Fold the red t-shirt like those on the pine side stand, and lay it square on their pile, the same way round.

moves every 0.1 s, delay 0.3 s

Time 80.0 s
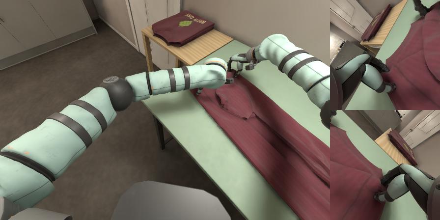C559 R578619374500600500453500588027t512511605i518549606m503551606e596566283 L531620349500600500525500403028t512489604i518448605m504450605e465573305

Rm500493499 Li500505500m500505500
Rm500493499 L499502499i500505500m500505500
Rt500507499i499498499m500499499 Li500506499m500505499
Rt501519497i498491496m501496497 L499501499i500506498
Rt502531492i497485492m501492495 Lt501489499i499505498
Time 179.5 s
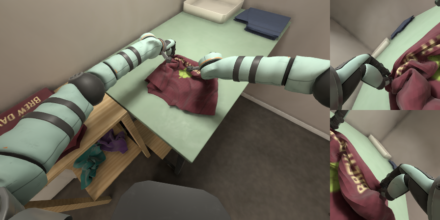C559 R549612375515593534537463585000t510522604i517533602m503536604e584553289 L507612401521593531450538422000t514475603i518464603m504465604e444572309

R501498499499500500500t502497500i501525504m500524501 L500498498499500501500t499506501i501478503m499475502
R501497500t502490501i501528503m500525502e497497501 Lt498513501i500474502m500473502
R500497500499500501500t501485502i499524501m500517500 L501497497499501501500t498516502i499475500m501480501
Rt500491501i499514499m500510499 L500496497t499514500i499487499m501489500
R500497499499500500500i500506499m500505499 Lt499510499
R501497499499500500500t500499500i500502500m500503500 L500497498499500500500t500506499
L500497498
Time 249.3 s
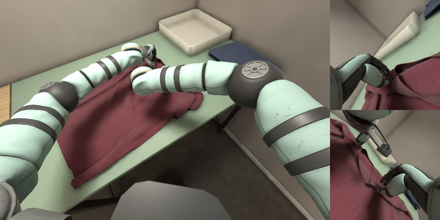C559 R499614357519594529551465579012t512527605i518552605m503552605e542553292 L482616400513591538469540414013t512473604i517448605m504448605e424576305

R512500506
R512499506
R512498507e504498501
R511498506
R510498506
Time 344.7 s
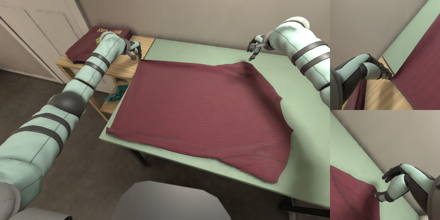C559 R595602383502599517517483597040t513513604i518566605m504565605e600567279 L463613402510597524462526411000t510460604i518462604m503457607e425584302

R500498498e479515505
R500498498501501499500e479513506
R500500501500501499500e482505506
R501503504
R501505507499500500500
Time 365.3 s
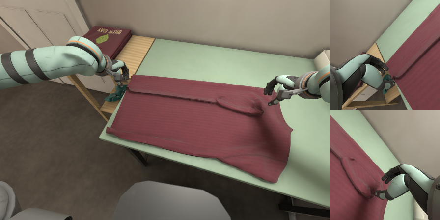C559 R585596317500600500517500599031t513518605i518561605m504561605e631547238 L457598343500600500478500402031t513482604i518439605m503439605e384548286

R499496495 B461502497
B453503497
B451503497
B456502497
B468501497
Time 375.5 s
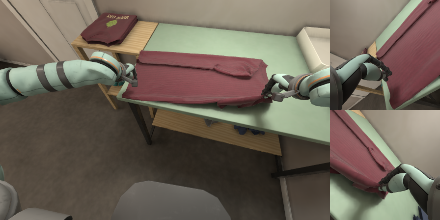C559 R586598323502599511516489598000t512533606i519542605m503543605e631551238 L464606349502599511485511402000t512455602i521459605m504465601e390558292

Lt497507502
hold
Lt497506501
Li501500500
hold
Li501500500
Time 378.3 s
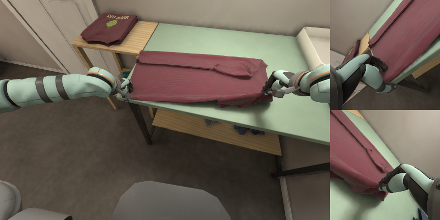C559 R587597325501599512516488598000t512533606i519542605m503543605e631551240 L456620342501600500485500401044t512489604i518432606m503432605e386560287

Lt500495500i500505500m500505500
Li500505500
Lt500495500i500505500m500504500
Lt500496500i500506500m500504500
Lt500496500i500506500m500504500
Lt500496500i500506499m500504500
Lt500496500i500506499m500504500
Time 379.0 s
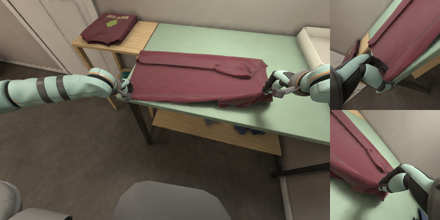C559 R587597325501599512516488598000t512533606i519542605m503543605e631551239 L456620342501600500485500401035t513485604i518437606m503437605e386560287

Lt500496500i500506500m500504500
Lt500496500i500504500m500504500
Lt500496500i500504500m500504500
Lt500496500i500505500m500504500
Lt500496500m500504500
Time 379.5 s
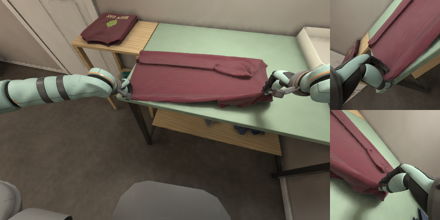C559 R587597325501599512516488598000t512533606i519542605m503543605e631551239 L456620342501600500485500401022t513479604i518446605m503443605e386560287

Lt500495500i500505500m500505500
Lt500495500i500506500m500505500
Lt500495500i500506500m500505500
Lt500495500i500507499m500505500
Lt500495500i500508498m500505500
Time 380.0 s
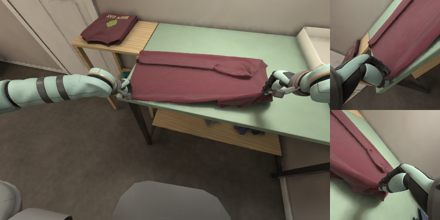C559 R587597325501599512516488598000t512533606i519542605m503543605e631551239 L456620342501600500485500401011t513474605i518451606m503449605e386560287

Lt500494500m500505500
Lt500493500m500505500
Lt500497499m500506500
Lt500493498i499505498m500502499
Lt502480492i498513494m501506496
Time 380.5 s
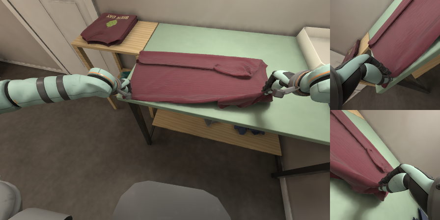C559 R587597325501599512516488598000t512533606i519542605m503543605e631551240 L456620342501600500485500401000t513469605i519458606m503455606e386560287

Lt503468486i496519490m501508495
Lt505463480i497524486m501511493
hold
hold
L499495499501500500500i496523487
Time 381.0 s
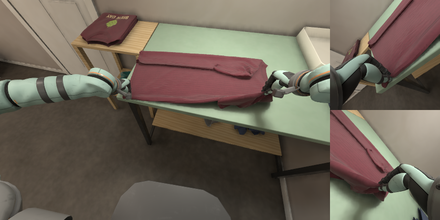C559 R587597325501599512516488598000t512533606i519542605m503543605e631551240 L456620342501600500485500401000t511468605i516458605m503459605e386560287

L500491499
L500488500502501500500
L500487501503501500500
L500487501503500500500t505465481
L500487502502500500500
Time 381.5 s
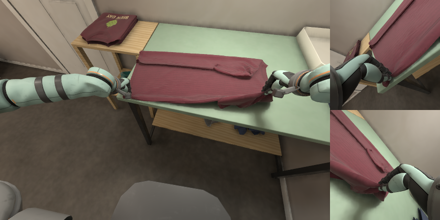C559 R587597325501599512516488598000t512533606i519542605m503543605e631551239 L456618342501600501485501401000t513467605i518459605m504459605e386559287

L500486504502500500500
L500486505503500500500
L501487506503500500500
L501488507503500500500
L501489508502500499500
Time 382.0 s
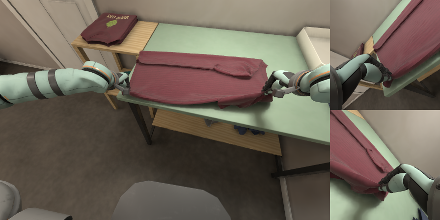C559 R587597325501599512516488598000t512533606i519542605m503543605e631551240 L456611344501600506484506401000t512466605i518460605m504459605e385556287

L501490509502500499500
L501492508502500500500
L500494506502500500500
L500496503
hold
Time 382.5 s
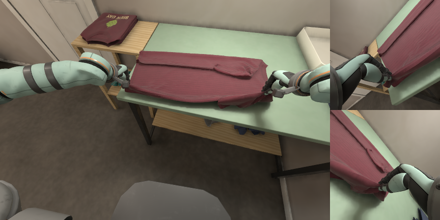C559 R587597325501599512516488598000t512533606i519542605m503543605e631551240 L457606349501599510484510402000t512466605i518460605m504459605e386555288

hold
hold
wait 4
R500498503501500500500 L500498501501500500500
R501498506502500499500 L500498503502500499500
R502498508502500499500 L500499504502499499500
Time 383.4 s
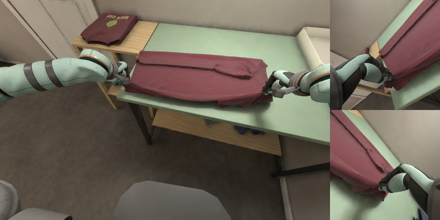C559 R587597325501599512516488598000t512533606i519542605m503543605e631551239 L457604351501599512484512402000t512466605i518460605m504459605e386555288

R502498510503500499500 L500499505503499500500
R502499511503500499500 L500499505503500500500
R502499511503500500500 L500499505503500499500
R502498512504500500500 L500499506504500499500
R502498513504500499500 L500500507504500499500
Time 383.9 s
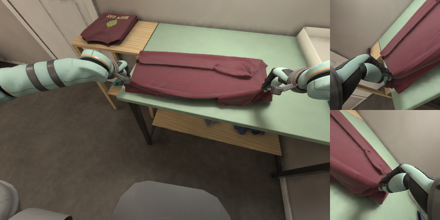C559 R587597329503599515515485598000t512533606i519542605m503543605e630553241 L457604353502599515485516402000t512466605i518460605m504459605e387556288

R502498513504500499500 L501500507504500499500
R502499513504500499500 L501500506504500499500
R503499512504500499500 L501500506503500500500
R502500512504500500500 L500500507504500500500
R502502513504500500500 L501501507504500499500
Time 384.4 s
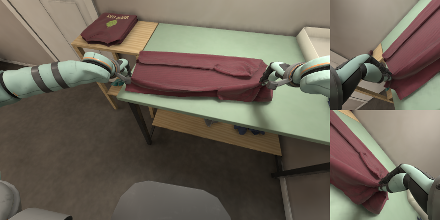C559 R589597337503598521515479597000t512533606i519542605m503543605e629557245 L458605357504598522485522404000t512466605i518460605m504459605e387558289

R502503513504500499500 L501502507504500499500
R502504512504500499500e496506508 L501502507504500499500
R502506512503500499500 L501503506503500500500
R502507511503500500500 L500504506503500500500
R502508510504500500500 L501505505503500499500
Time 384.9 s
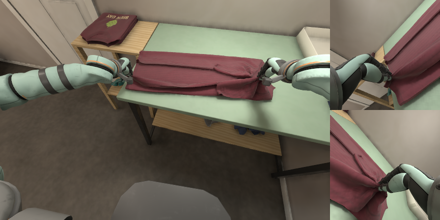C559 R590598345505596528515472595000t512533606i519542605m503543605e627561248 L458606362505596528485529405000t512466605i518460605m504459605e389561289

R502508509503500499500 L501504505503499499500
R502508509503500499500 L500504505503499500500e505504503
R500508508503500500500 L501505504503500500500
R501507507502500500500 L501504503
R501507506502500500500 L500504503502500499500
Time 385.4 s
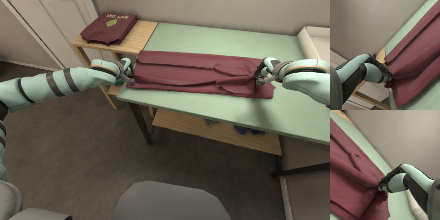C559 R592603351506594533514467593000t512533606i519542605m503543605e625565251 L459609366505594534486534407000t512466605i518460605m504459605e390565290

R501505504 L500503503
R500502502
R500499500501500499500
R500498499
hold
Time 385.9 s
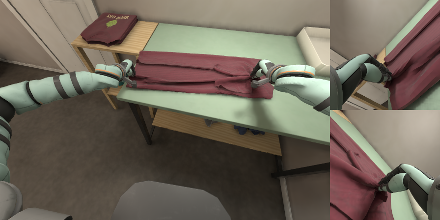C559 R592608356505593536514463592000t512533606i519542605m503543605e623569253 L459612369506593537486538408000t512466605i518460605m504459605e391567290

hold
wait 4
R500499501 L501499502
R500499503 L501499506501500500500
R501500504501501501500 L501500508
R501501505 L501500510501500500500
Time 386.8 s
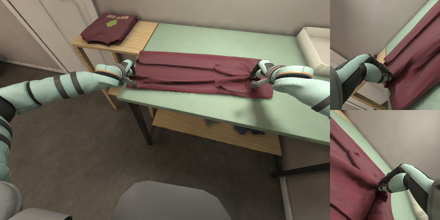C559 R592608356506593537514462592000t512533606i518542605m503543605e623570253 L459612369506593537486538408000t512466605i518460605m504459605e391567290

R501501505501500500500 L501500510
R501500505502500499500 L502500510502500500500
R501500505 L501500511
R501500505501500500500 L501499510
R501500504 L502499508501500500500
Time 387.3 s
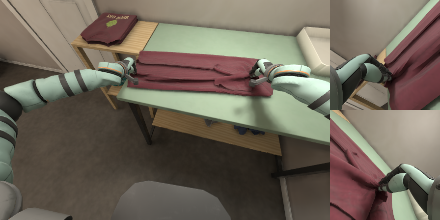C559 R593609359506592538514462591000t512533606i518542605m503543605e621571255 L460613374506592538486538409000t512466605i518460605m504459605e394569292

R501500503501500500500 L501499506
L500499503
R499498500
hold
hold
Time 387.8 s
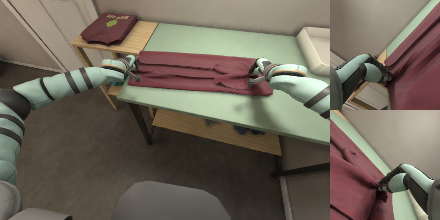C559 R593610362506592540514460590000t512533606i518542605m503543605e620572256 L461614379506592540486540410000t512466605i518460605m504459605e397570294

R500498499
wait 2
R500498498
R499500496499500500500 L500500500
R499502494498500501500 L500501500
R499504493498500501500 L500501500499500500500
R499505492497500500500 L500501501498500500500
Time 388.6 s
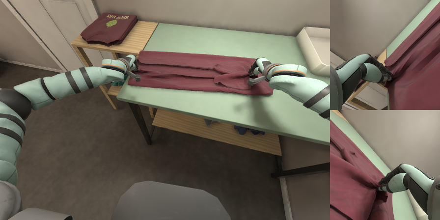C559 R593610362506592540514460590000t512533606i518542605m503543605e620573256 L461614380506591540486540410000t512466605i518460605m504459605e397570295

R499504492497500500500 L500502501
R499503493497500500500 L500501501499500500500
hold
hold
hold
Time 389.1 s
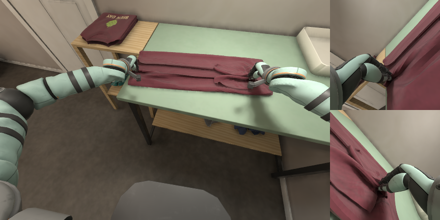C559 R593613359505594535514465592000t512533606i519542605m503543605e621572255 L461616381506592538486538409000t512466605i518460605m504459605e398571295

Rt505533484i497481490m501491495 Lt504469484i497518490m500508495
Rt503516493i499496498m501501498 L499499499t502486493i499504497m500498498
Rt501494499i499511500m501511500 Lt501506499i500486502m500486501
Rt501486499i500516500m501515500 Lt501514499i500483501m501484501
Rt502484499i499516499m501515500 Lt502517500i499482500m501484501
Rm500508500 Lt500512500i499489499m501492500
Rt500496500i500504500 Lt500504500i500496499
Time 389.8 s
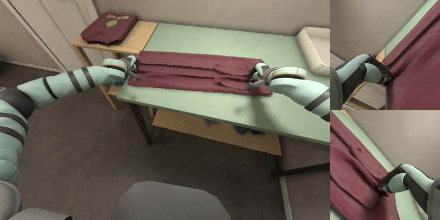C559 R593614358505594534514466593000t511534605i518545606m503546605e621572255 L461616381506593538486538409000t511466604i518457605m503455604e399571295

Ri500500501
Ri500499500m500499500 Li500501500m500501500
Rt500501500
hold
hold
R500493498499500501500 L500492499499500500500
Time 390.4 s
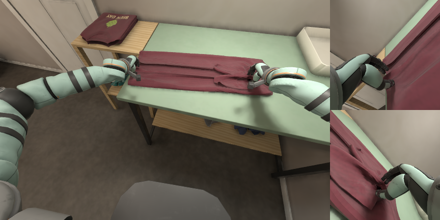C559 R593614358505594534514466593027t513519604i518559605m503559605e621572255 L461616381506592538486538409027t513480604i518441605m504441605e399571295

R500486498498500501500 L500485498497500500500
R500482498497500500500 L500482497496500500500
R499480498496500500500 L500481497496501501500e501484505
R499481497496500501500 L500481497496501501500e501483505
R499483496496500501500 L500482496496500501500
R497484494495500501500 L504483493495500500500
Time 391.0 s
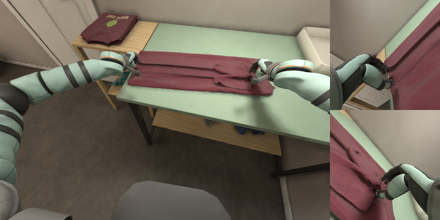C559 R593608358505595530515469594027t513520604i518559605m504559605e622569256 L461611380506594533486534407026t513480604i518441605m504441605e398567296

R495484493495500501500 L507485490495500500500
R493485493496500501500 L510486488495500501500
R492487492496500500500 L513487486495500501500
R492489491495500500500 L514489485496500501500
R491492491496500501500 L514491485497500501500
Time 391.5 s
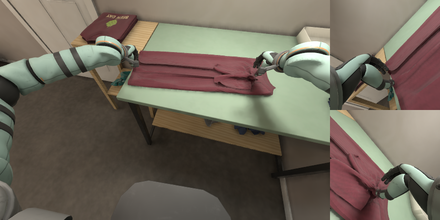C559 R591600355503597522515478596026t513520604i518559605m504559605e622562257 L463602377505597525485525404026t513480604i518441605m504441605e398559297

R491494492497500501500 L514494486497500500500
R493496493497500500500 L512496488497500500500
R496497495 L506497493
R498497498 L502498497
hold
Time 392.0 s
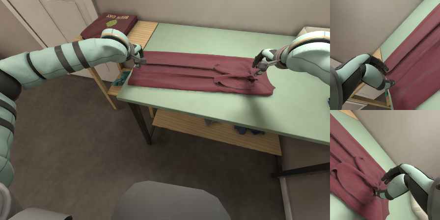C559 R586596351502599515515485598026t513520604i518559605m504559605e622559258 L471598369503598518485519403026t513480604i518441605m504441605e401556300

hold
hold
B500505496
B500513488
B500521479
B501530471
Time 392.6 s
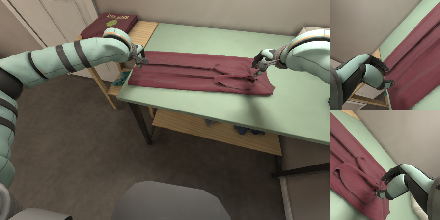C559 R586596350502599514515486598026t513520604i518559605m504559605e622558258 L472598368503598517484517403026t513480604i518441605m504441605e401556300

B501538464
B501545457
B502552452
B503557446
B503561442
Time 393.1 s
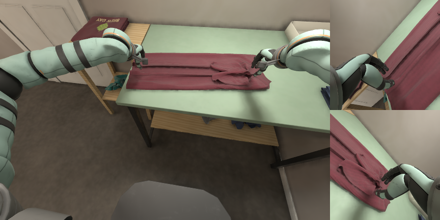C559 R585596350502599514515486598026t513520604i518559605m504559605e623558260 L472598368503598517484517403026t513480604i518441605m504441605e402556298

B503565439
B504567436
B504568435
B504567436
B504566438
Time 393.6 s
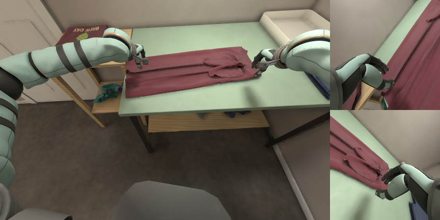C559 R586596350502599514515486598026t513520604i518559605m504559605e624558261 L472598368503598517484517403026t513480604i518441605m504441605e403556298

B503564440
B503559443
B503555447
B502549453
B501542460
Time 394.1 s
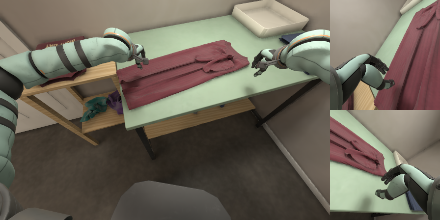C559 R586596350502599514515486598026t513520604i518559605m504559605e625558260 L472598368503598517484517403026t513480604i518441605m504441605e403556298

B501535467
B501527474
B500519482
B500510491
R502499498
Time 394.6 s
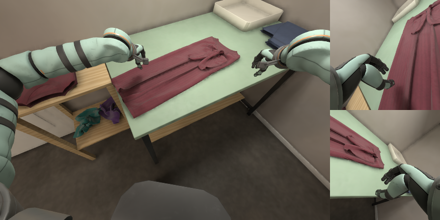C559 R586595350502599514515486598026t513520604i518559605m504559605e624558259 L473598368503598517484517403026t513480604i518441605m504441605e403556299

hold
hold
hold
hold
R489498496500499500500t500497500i500503500m500504500 L496499499500499500500t500503500i500496500m500496500
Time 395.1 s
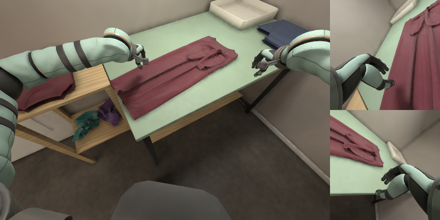C559 R586596350502599514515486598026t513520604i518559605m504559605e622558258 L472598368503598517484517403026t513480604i518441605m504441605e401556300

R480499494499498500500t500491500i500509500m500509500 L494499499500497500500t500509500i500491500m500490500
R475500493499497500500t500491500m500509500 L493499498499496500500t500509500i500491500
R472500492499496500500i500506500 L492499498499496500500
R468500491499496500500 L490499498499496500500
R465500490499496500500 L489500499499495500500
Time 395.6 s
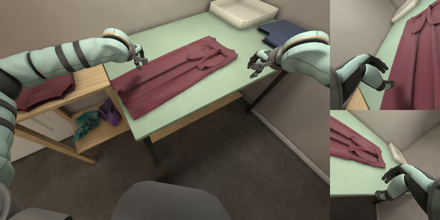C559 R580596349502599513513487598037t513515604i518564605m503564605e621558259 L471598368502599517487517402037t513485604i518435605m504435605e401556300

R463500490499495500500 L489500499499495500500
R461501489498495500500 L489500498499494500500
R460501488498495500500 L489499498499494500500
R458500489499495501500 L488499498499494500500
R456501488499494501500 L487500498499494500500
